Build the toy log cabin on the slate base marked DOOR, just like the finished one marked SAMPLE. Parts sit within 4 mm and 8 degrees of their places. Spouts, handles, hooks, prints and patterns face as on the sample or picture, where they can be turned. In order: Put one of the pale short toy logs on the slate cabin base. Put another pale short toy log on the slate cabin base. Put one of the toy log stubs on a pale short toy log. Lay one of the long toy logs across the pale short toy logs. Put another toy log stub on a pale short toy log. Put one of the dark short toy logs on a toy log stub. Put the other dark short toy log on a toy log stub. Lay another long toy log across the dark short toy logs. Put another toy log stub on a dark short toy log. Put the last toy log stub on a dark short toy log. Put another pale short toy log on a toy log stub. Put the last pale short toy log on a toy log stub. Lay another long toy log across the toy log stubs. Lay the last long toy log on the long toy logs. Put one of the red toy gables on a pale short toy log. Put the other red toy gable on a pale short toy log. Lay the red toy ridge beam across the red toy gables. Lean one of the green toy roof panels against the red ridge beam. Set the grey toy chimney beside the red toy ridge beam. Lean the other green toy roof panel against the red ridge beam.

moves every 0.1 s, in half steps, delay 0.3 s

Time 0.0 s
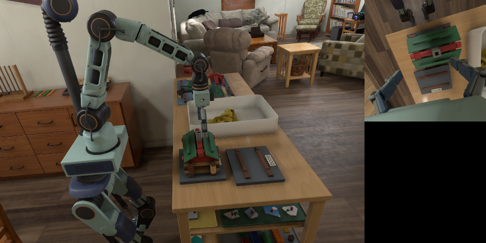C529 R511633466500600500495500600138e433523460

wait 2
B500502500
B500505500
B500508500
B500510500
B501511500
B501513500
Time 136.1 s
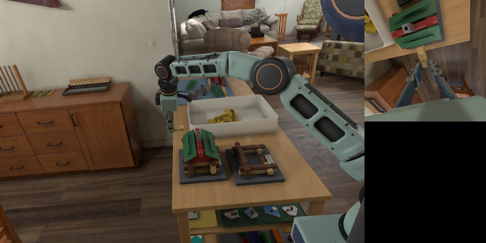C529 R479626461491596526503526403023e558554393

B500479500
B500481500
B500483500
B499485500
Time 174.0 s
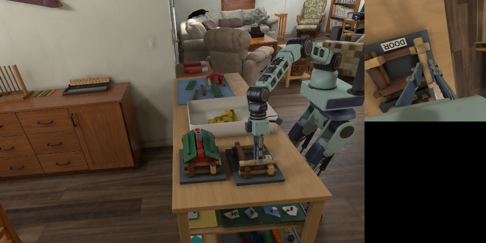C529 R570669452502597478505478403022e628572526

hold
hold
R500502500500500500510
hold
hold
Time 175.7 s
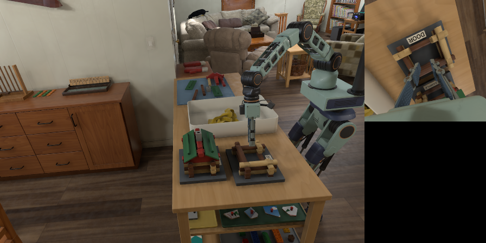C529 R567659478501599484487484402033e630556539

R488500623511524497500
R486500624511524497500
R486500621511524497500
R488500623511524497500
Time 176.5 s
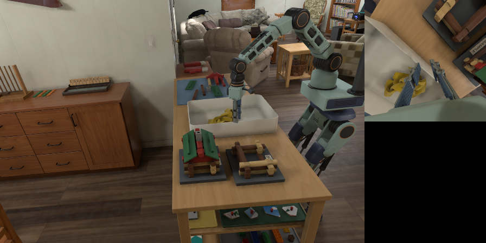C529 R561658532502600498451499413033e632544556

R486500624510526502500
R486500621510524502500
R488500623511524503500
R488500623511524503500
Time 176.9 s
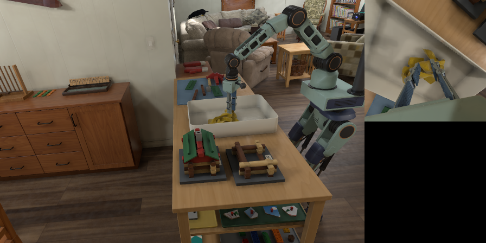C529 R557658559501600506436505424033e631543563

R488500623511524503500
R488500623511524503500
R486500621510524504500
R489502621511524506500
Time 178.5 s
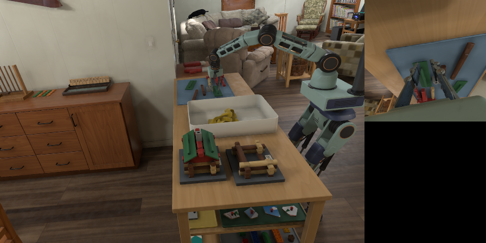C529 R545668665502594533401506489033e612570598

R495508532504506504500
R497504517503502503500
hold
hold
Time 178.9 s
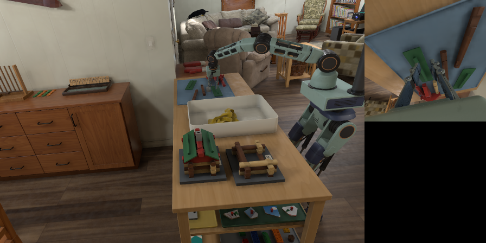C529 R543672683502593537400501501033e611583608

hold
B500499500
B500496500
B500491500
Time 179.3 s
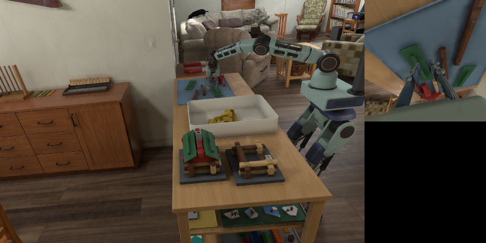C529 R542673685501592538400500502033e611584610

B500485500
B499480500
B499477500
B500474500
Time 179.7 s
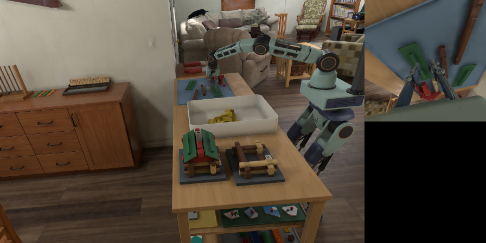C529 R542672687501592538400500502033e611584611

B500470500
B500467500
B500465500
B500464500
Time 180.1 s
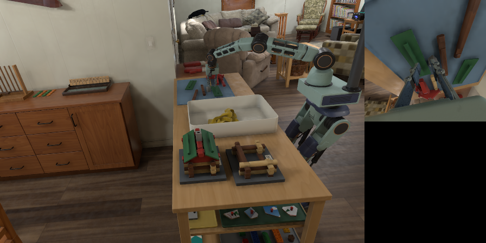C529 R542672698501592538400500502033e610584621

B499463500
B499463500
B500464500
B500465500
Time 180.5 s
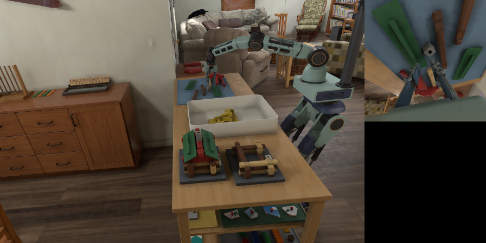C529 R541673714501592538400500502033e610584636

B500467500
B499470500
B500474499
B500478500
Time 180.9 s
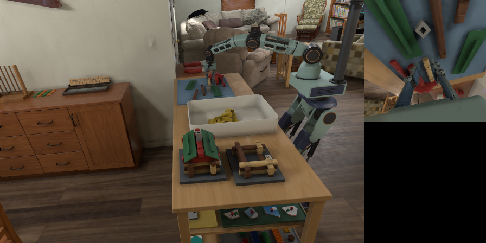C529 R540673729501592538400500502033e609584652

B500481500
B500485500
B500491500
B500496500
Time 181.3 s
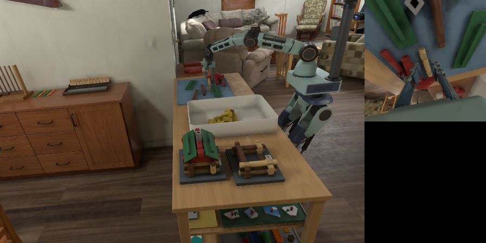C529 R540673740501592538400500502033e608584664

hold
hold
R503522497
R507544496
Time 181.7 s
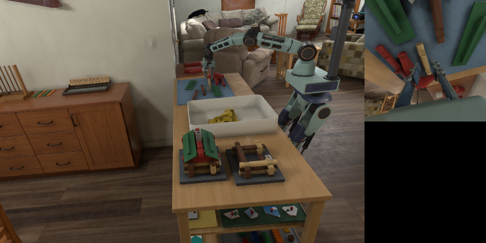C529 R540673744501592538400500502033e608584668

R506550503
R501540510
R500532514
R500528511500500500467
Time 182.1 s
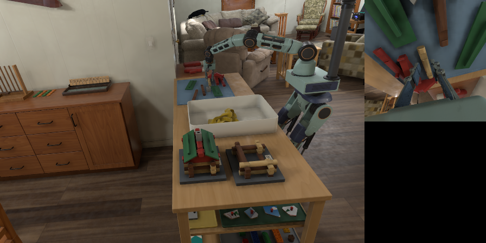C529 R541679743501592538400500502033e608585668

R500516508
hold
R500500500
hold
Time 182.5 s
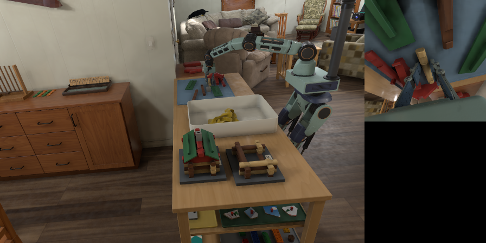C529 R541685746501592538400500502028e607592670

hold
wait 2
R502480493
R502458482500496500500
R505448451499490499500
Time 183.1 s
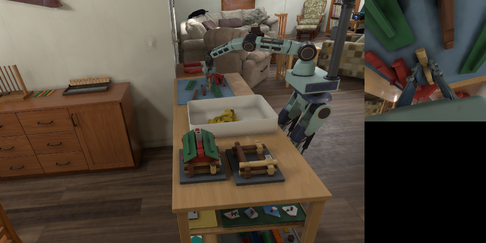C529 R541686746501592538400500502023e607592671

R510454421496484496500
R512460397496482496500
R514462387494480497500
R515464380493478496500
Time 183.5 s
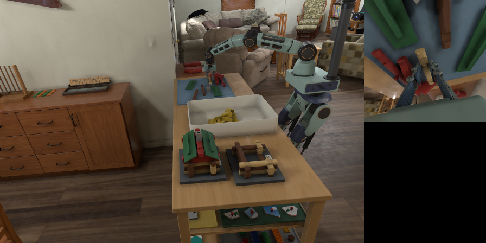C529 R542679741499593538400500498023e608582666

R515466380493478496500
R512466380494480497500
R514464379494480497500
R514466379496480496500
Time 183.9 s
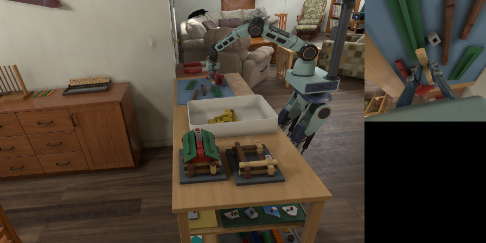C529 R545670717495594534402502482023e612563651

R514470381496478496500
R514472379494478497500
R514474379496478498500
R514474379496478498500
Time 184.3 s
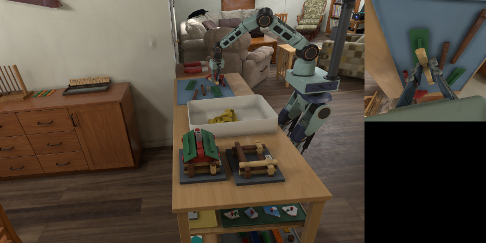C529 R548663691492595530406502466023e621549637

R514474376496478498500
R514474379496480498500
R514474379497478500500
R514476379497478500500
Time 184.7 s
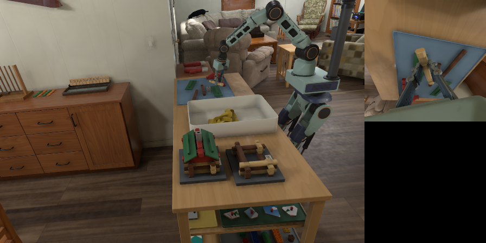C529 R552657664488596526413502450023e630540627

R515476377497478500500
R514474376497478500500
R514474379497478500500
R514478379499478501500
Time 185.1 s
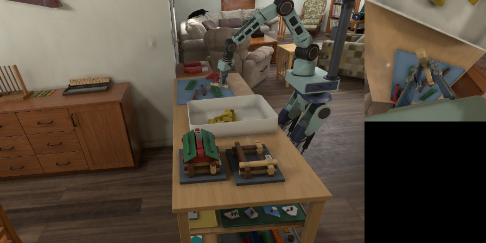C529 R556651637484596521423501437023e640534619

R514482376499478501500
R512488374499478501500
R514496376499478501500
R514502376499476501500
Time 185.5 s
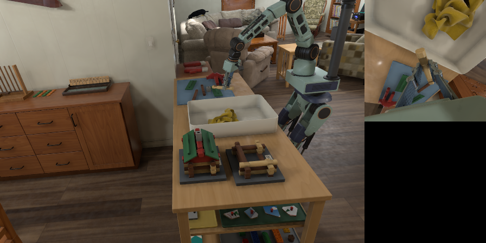C529 R559646611480596517434500425023e647532613

R515502374499476501500
R514502373498478504500
R514502373498478504500
R514502376500478503500
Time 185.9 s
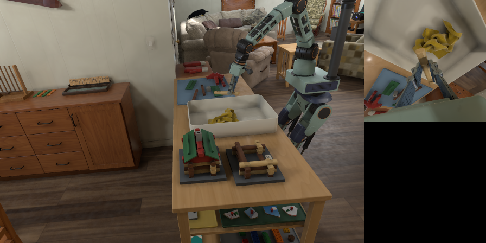C529 R563644583476596513448499415023e649534605

R515504377500478503500
R515504377500478506500
R517504373500476506500
R515508374500476506500
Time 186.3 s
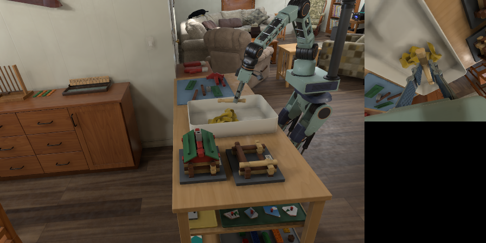C529 R566645556473596509463498407023e650539595

R512514377500478506500
R514520376500478506500
R514524379501478504500
R514524384500478506500
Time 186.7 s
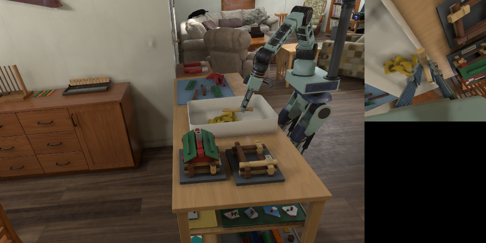C529 R570646529468595505480498402023e650547583

R512526394500480506500
R510530418500484506500
R505536445500488506500
R502530470
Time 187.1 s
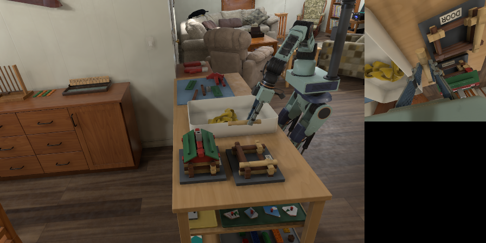C529 R574651502465594501496499400023e649564570

R500520489499496501500
R499510496
hold
hold
